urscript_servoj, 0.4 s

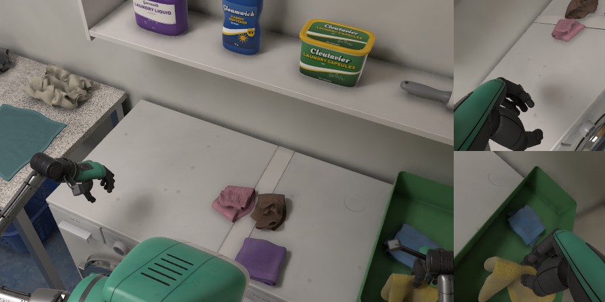R joints 120 105 -77 112 87 -91 18, 396 -500 1013, -13 3 -99, 97 -21 -14, 4, tips 11 33 125, 21 51 126, 4 52 127, -13 48 122, -27 49 109. L joints 98 98 -63 115 107 -73 -11, 450 376 1007, 1 0 -100, -87 50 -1, 38, tips 15 -20 125, 21 -73 125, 4 -73 125, -13 -73 122, -27 -75 110. Torso joints 161. Base. Camera -271 -184 2066, 67 17 -72, 25 -97 0
servoj([2.0998, 1.8299, -1.3513, 1.9509, 1.5264, -1.5837, 0.3135]) # right
rq_move(244) # right
set_thumb([0.011, 0.033, 0.125]) # right
set_index([0.021, 0.051, 0.126]) # right
set_middle([0.004, 0.052, 0.127]) # right
set_ring([-0.013, 0.048, 0.122]) # right
set_little([-0.027, 0.049, 0.109]) # right
servoj([1.7168, 1.7040, -1.0922, 1.9995, 1.8708, -1.2725, -0.1854]) # left
rq_move(154) # left
set_thumb([0.015, -0.020, 0.125]) # left
set_index([0.021, -0.073, 0.125]) # left
set_middle([0.004, -0.073, 0.125]) # left
set_ring([-0.013, -0.073, 0.122]) # left
set_little([-0.027, -0.075, 0.110]) # left
set_torso([0.161])
set_base([0.000, 0.000, 0.0000])

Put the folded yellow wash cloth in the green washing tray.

servoj([2.0471, 1.8181, -1.3994, 1.9303, 1.5211, -1.5492, 0.3156]) # right
rq_move(255) # right
set_thumb([0.017, 0.054, 0.118]) # right
set_index([0.020, 0.040, 0.122]) # right
set_middle([0.004, 0.042, 0.123]) # right
set_ring([-0.013, 0.047, 0.122]) # right
set_little([-0.028, 0.049, 0.109]) # right
rq_move(155) # left
set_thumb([0.015, -0.020, 0.124]) # left
set_middle([0.004, -0.074, 0.126]) # left
set_little([-0.027, -0.076, 0.110]) # left
set_base([0.000, 0.000, -0.0001])
